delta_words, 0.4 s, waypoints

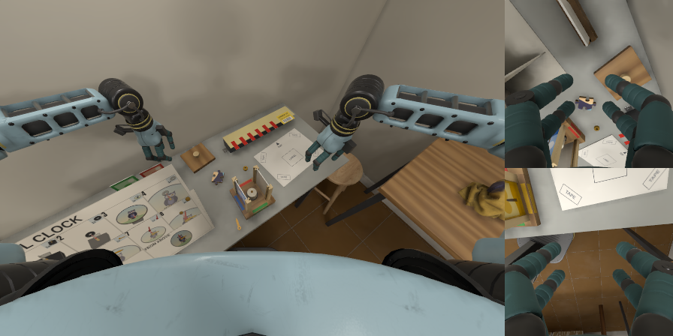R 219 445 291, 0 100 0, 87 0 49, 60, tips 19 -38 131, 19 38 131, -19 38 131, -19 -38 131. L -303 480 338, 1 100 0, -3 0 100, 34, tips 19 25 131, 19 -25 131, -19 -25 131, -19 25 131. Base. Head 0 60. Camera 670, 0 87 50, 100 0 0

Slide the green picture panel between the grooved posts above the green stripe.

R right 0 tipaway 0 open 1t500499500i500500500m500501500r500499500 L left 138 down 12 near 67 ccw 28 open 1t500500501i500499500m500499500r500500500 B500500500
